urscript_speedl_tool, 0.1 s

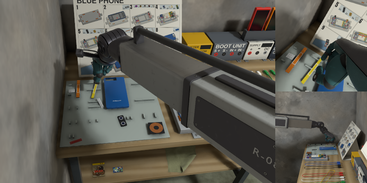R -119 532 682, -18 98 -8, -18 5 98, 4, tips 18 31 104, 19 64 105, 7 36 86, -9 31 79, -18 32 70. Base. Camera 588, 4 65 76, 100 -6 0

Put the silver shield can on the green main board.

speedl(in_tool([0.192, 0.002, 0.065, -0.09, 0.24, -0.14]), a=5)
rq_move(243)
set_thumb([0.000, 0.000, 0.000])
set_index([0.000, 0.000, 0.000])
set_middle([0.000, 0.000, 0.000])
set_ring([0.000, 0.000, 0.000])
set_little([0.000, 0.000, 0.000])
set_base([0.000, 0.000, 0.00])
